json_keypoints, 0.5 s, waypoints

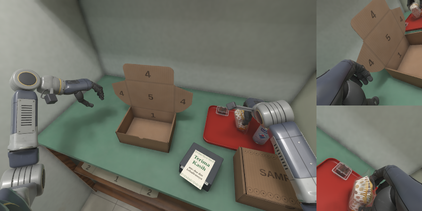R 703 -171 914, 21 0 -98, 98 0 21, 45, tips 15 14 124, 21 74 126, 4 73 125, -13 67 122, -28 70 109. L 506 437 1001, 22 -11 -97, -86 44 -25, 36, tips 15 -21 124, 21 -72 126, 4 -72 126, -13 -73 121, -27 -75 109. Base. Camera 180 -17 1411, 65 31 -69, 38 -92 -6
{"right": {"points": [677.9, -171.3, 1030.8, 671.8, -171.5, 906.7, 735.0, -171.2, 920.4], "thumb": [14.8, 14.3, 124.4], "index": [21.1, 74.4, 125.5], "middle": [4.2, 73.5, 125.3], "ring": [-12.5, 67.4, 121.6], "little": [-27.7, 69.9, 108.8]}, "left": {"points": [479.2, 450.7, 1116.9, 481.9, 449.3, 993.7, 530.1, 424.7, 1007.7], "thumb": [15.4, -21.4, 124.3], "index": [20.6, -72.3, 125.7], "middle": [4.0, -72.3, 125.6], "ring": [-12.7, -73.0, 121.4], "little": [-27.4, -75.0, 109.2]}, "base": [0.0, 0.0, 0.000]}

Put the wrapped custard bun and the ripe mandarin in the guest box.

{"right": {"points": [669.4, -135.5, 1005.8, 664.6, -135.7, 882.0, 724.4, -135.4, 894.8], "thumb": [15.2, 16.0, 124.7], "index": [20.9, 73.1, 125.7], "middle": [4.1, 74.1, 124.7], "ring": [-12.5, 67.7, 121.7], "little": [-27.8, 69.7, 108.8]}, "left": {"points": [479.5, 450.5, 1116.8, 482.0, 449.3, 993.6, 530.5, 424.5, 1007.7], "thumb": [15.3, -21.5, 124.3], "index": [20.6, -72.5, 125.7], "middle": [4.1, -72.3, 125.6], "ring": [-12.6, -72.2, 121.3], "little": [-27.5, -74.3, 109.1]}}
